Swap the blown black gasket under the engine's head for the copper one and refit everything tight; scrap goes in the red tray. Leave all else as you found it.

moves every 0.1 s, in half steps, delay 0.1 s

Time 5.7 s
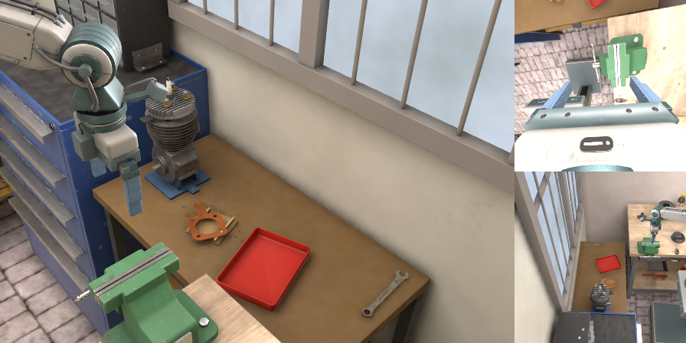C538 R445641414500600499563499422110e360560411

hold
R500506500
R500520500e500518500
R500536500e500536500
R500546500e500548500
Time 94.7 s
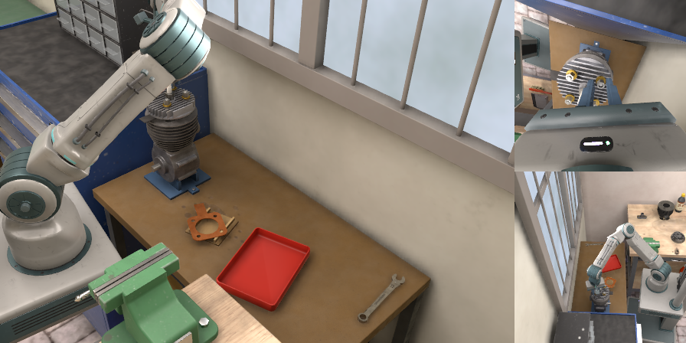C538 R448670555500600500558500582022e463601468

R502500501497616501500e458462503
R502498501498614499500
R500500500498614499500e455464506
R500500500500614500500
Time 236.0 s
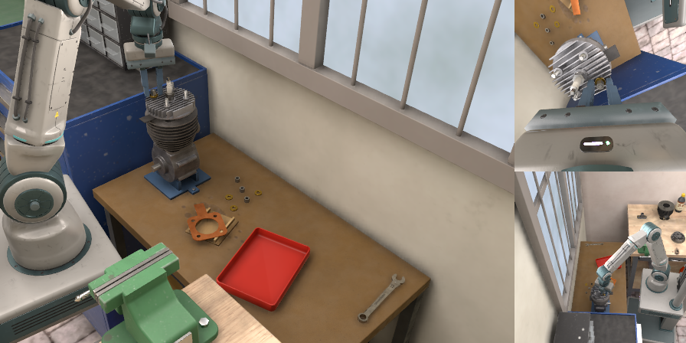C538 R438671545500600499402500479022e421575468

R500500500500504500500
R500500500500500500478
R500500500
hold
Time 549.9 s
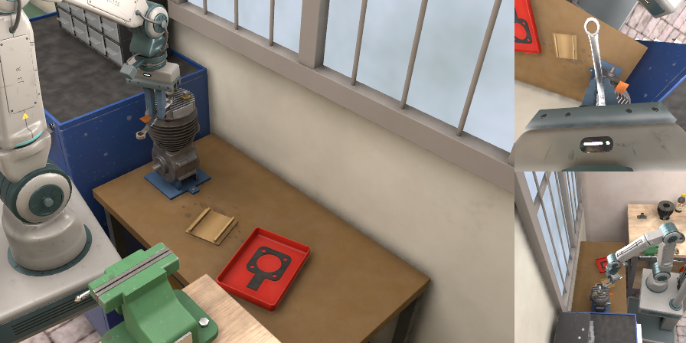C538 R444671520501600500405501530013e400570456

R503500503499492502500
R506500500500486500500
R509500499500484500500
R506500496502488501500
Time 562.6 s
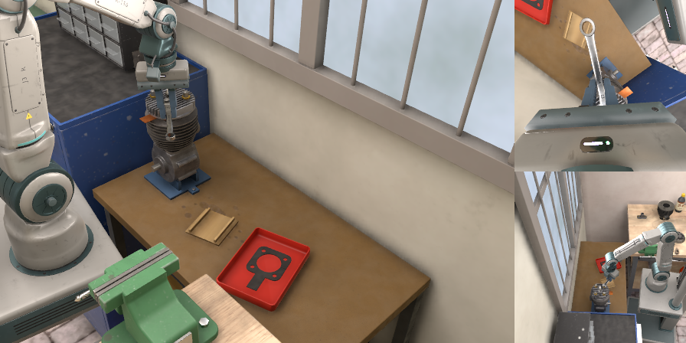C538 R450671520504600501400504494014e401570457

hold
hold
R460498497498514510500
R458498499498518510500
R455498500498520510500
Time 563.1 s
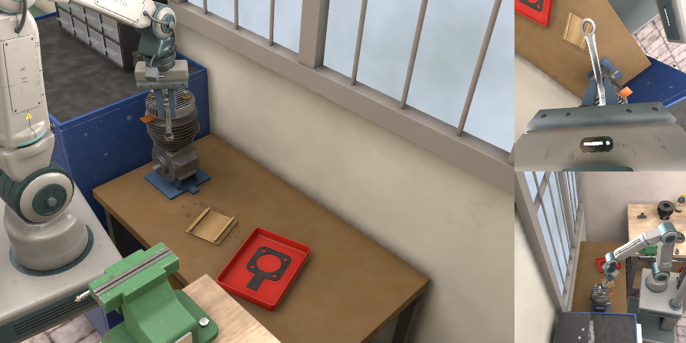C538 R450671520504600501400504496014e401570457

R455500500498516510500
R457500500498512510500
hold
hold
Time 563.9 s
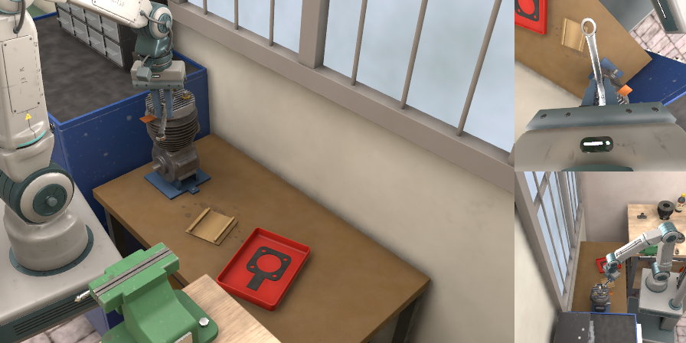C538 R448671520505600500400505507014e400570456

R450500507500516511500
hold
hold
R460500504499500513500
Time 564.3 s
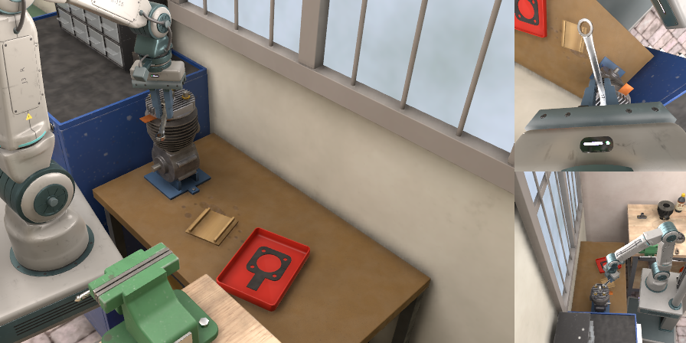C538 R448671520505600500401505511015e400570456

R469500503499492513500
R480500503498486510500
R489500502499486508500
R497500501499484508500
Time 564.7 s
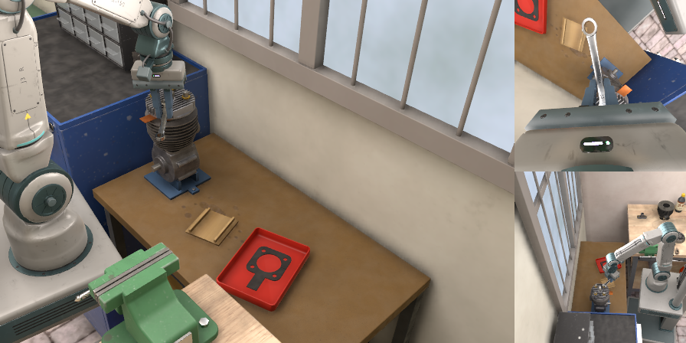C538 R448671520504600500400504503013e401570457

R504500500500484506500
R506500500500486504500
R504500495
R504500491500498500500
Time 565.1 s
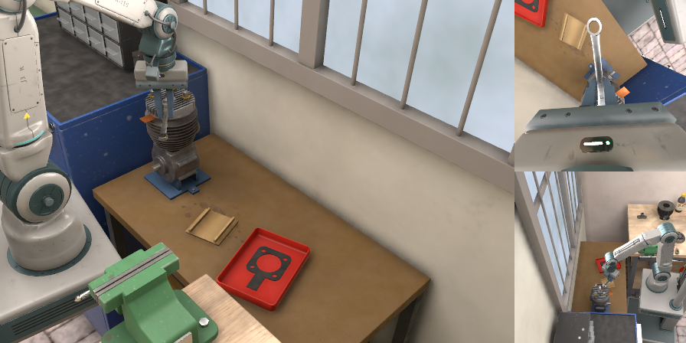C538 R448671520501600500400501494013e402570458

R507500483
R507498481500500500500
R507496481
R505484487500500500500
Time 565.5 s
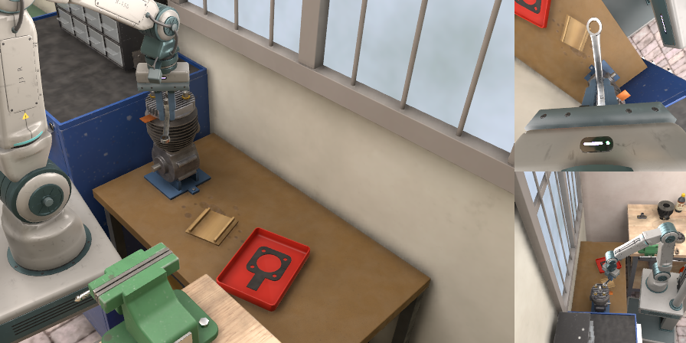C538 R450671517500600500400500493013e402570457

R502470494500494500500
R499450502500468500500
R498438506500440500500
R497442518500424500500
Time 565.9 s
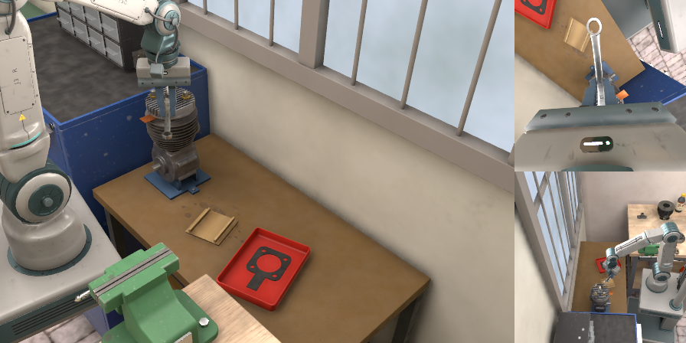C538 R450665516500600500401500485013e399569454

R498456532500422500500
R499476551500422500500
R500490566500422500500
R499498575500422500500
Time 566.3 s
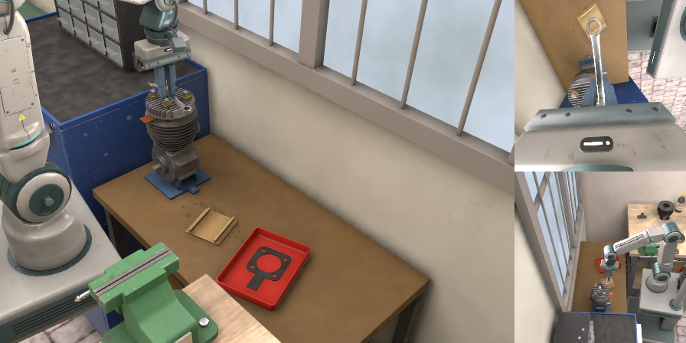C538 R450656522500600500423500436013e400570455

R498500577500422500500
R496500576502422501500
R499500575502422501500
R499500575503422499500
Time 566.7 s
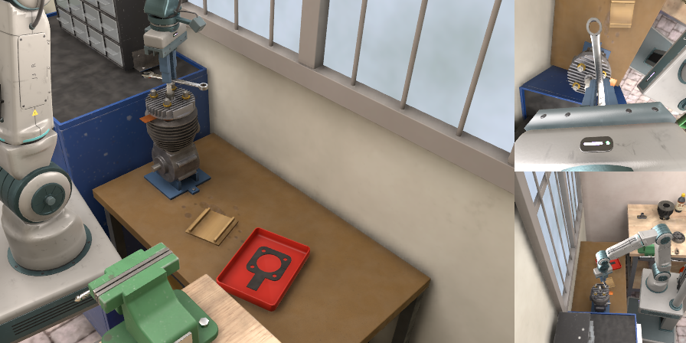C538 R450656537500600499469499405013e407571465

R499500575501424498500e543518545
R497498574500424500500
R499500575502422501500
R498500577502422501500
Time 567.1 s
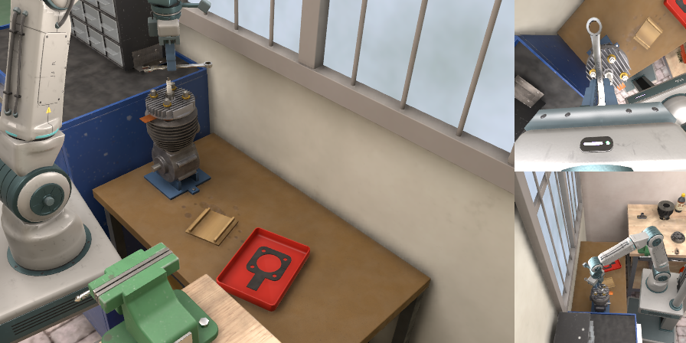C538 R450656552500600499523499403013e416575474

R497500574503422499500
R498504570500422500500
R500514560500422500500
R500532543502424501500
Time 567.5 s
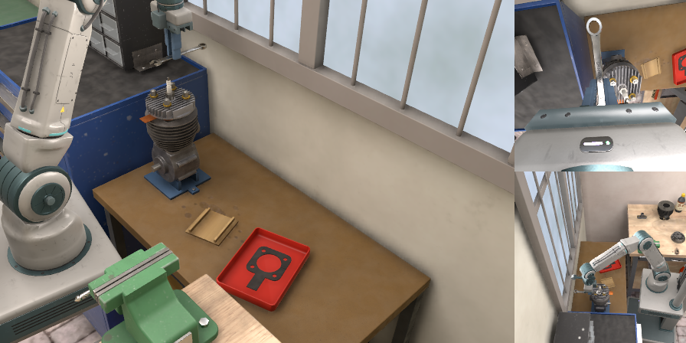C538 R449656568500600500571500429013e423581485

R499548525503426499500
R499556508503438499500
R499554502500452500500
R500538500500474500500
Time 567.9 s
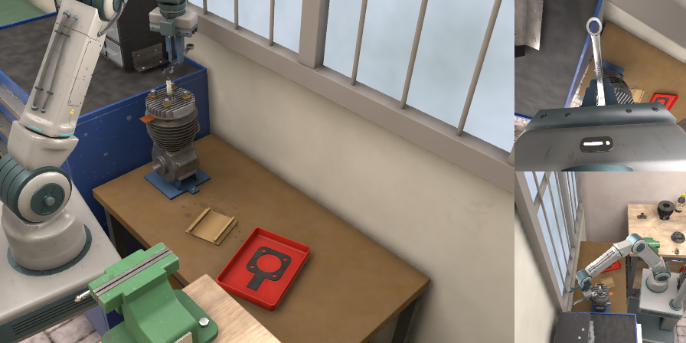C538 R449665574500600500596500473013e429586491

R500520500
hold
hold
hold
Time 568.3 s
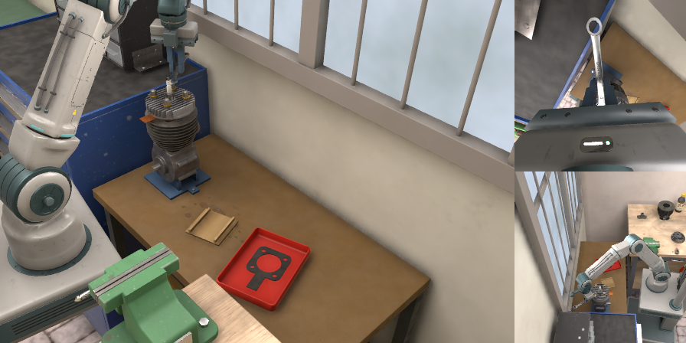C538 R449670574500600500599500484013e430587492

R501500498
R501500496
R503500493
R502500488
R502502488
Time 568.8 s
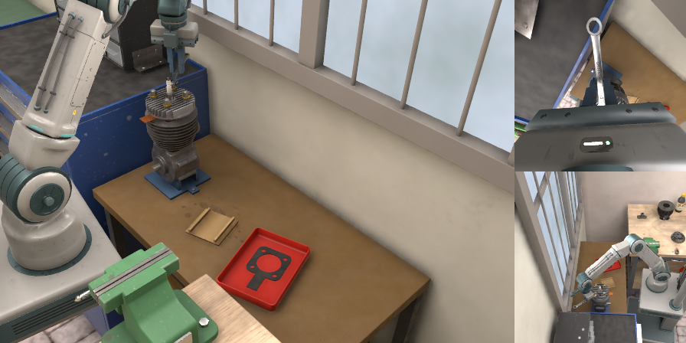C538 R449670574500600500599500484013e430587491

R501502486
R501500487
R502500488
R501500492
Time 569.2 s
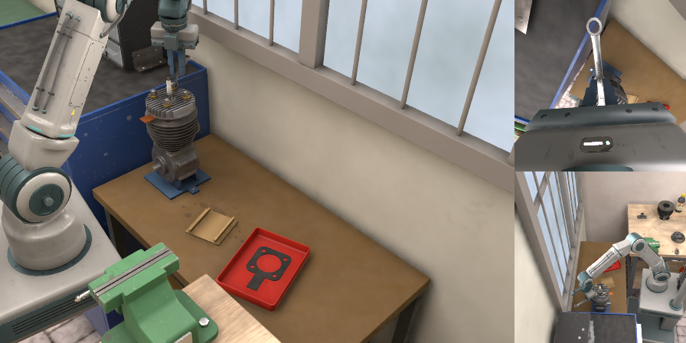C538 R450671571500600500599500484013e430586489

hold
hold
R504500500500508500500
R509500499500516500500
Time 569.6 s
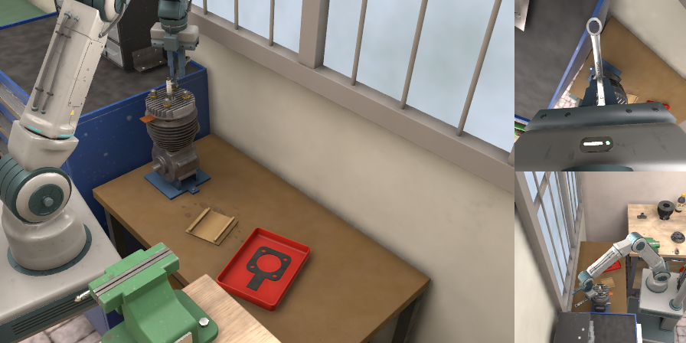C538 R450671570500600500599500484013e430585488

R514500497500526500500
R517498494500532500500
R521498491500540500500
R521498491500542500500
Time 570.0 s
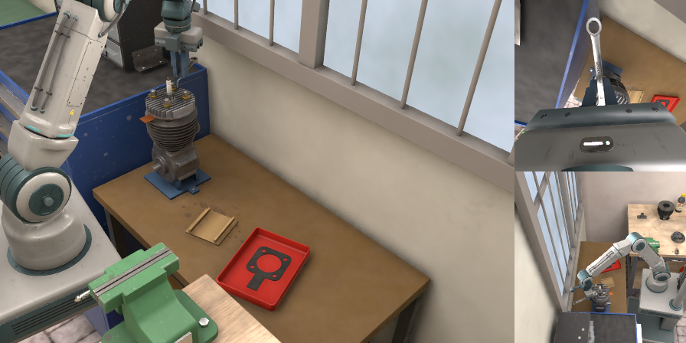C538 R453671569500600500594500467013e429585489

R521498489500542500500
R520498486500542500500
R520498486500542500500
R519498484498542499500
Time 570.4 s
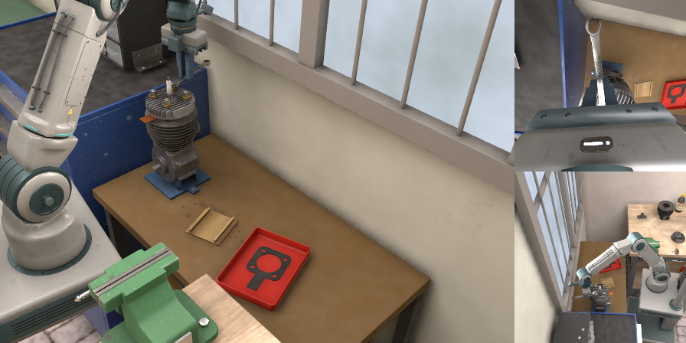C538 R456671568500600500582500443013e429585488

R520498482498542499500
R518498481498544499500
R517498479497544501500
R517498479497544501500
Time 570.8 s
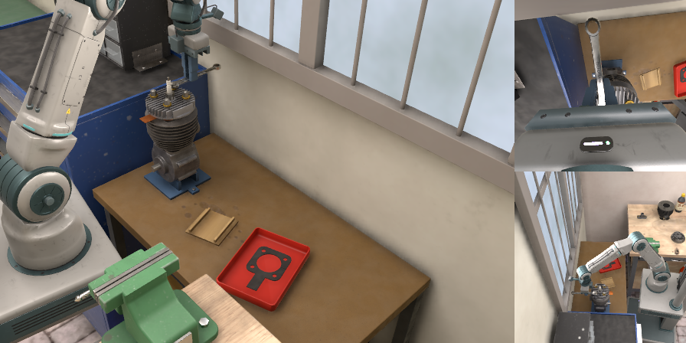C538 R459671565500600501565500424013e428584487

R516498476497544501500
R514498475498546499500
R513498473498546499500
R511500472498546499500
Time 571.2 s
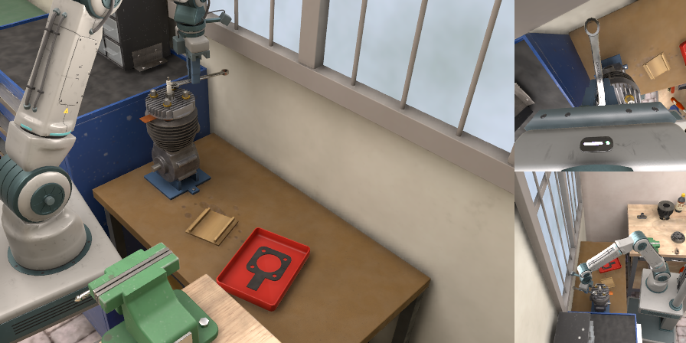C538 R461671563500600501546501411013e427583486

R509500471497544501500
R507500471497544501500
R505500470496546500500
R504500467496546500500
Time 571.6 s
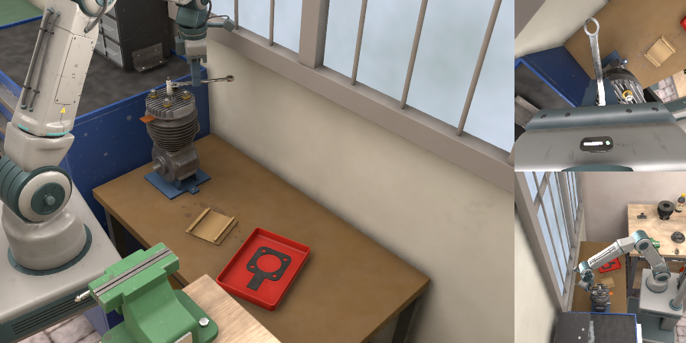C538 R463671559500600502518502402013e425581484

R502500467496546500500
R500500466497548501500
R498500467497546503500
R496500466495546502500
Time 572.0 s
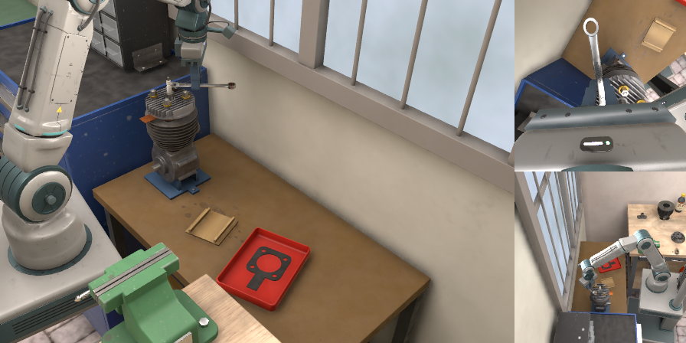C538 R463671555501600502492502400013e423580482

R495500470495540502500
R496500473495532502500
R495500479495522502500
hold
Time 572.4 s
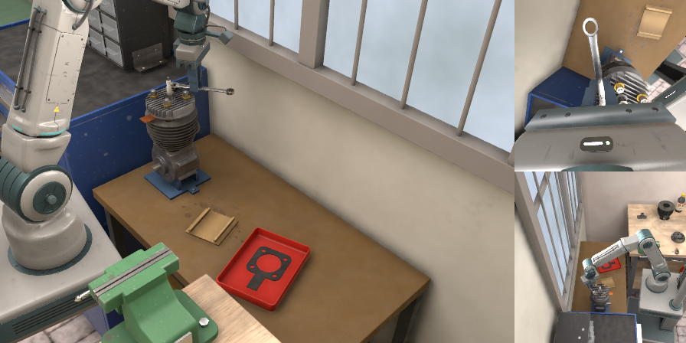C538 R463671552501600502474502404013e421578481

hold
R497500490497500503500
R500500496497490503500
R499500502497484501500
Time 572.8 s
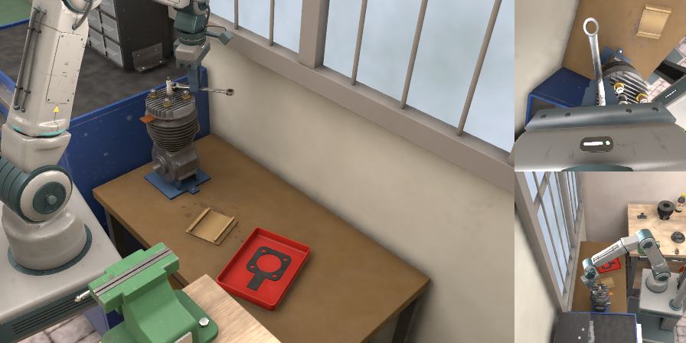C538 R463671552501600502474502403013e421578481

R502500507497482501500
R502500505498484499500
R506500502
R509498499
